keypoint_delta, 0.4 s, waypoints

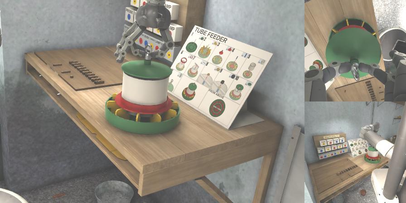R 19 367 1222, -5 100 2, -98 -5 -20, 15, tips 0 -21 158, 30 94 176, 0 17 160, -30 94 176. Camera 1433, 4 40 92, 100 -10 0

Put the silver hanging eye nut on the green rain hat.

R496501496490500490527502530t500503499i500500500m500495498r500500500
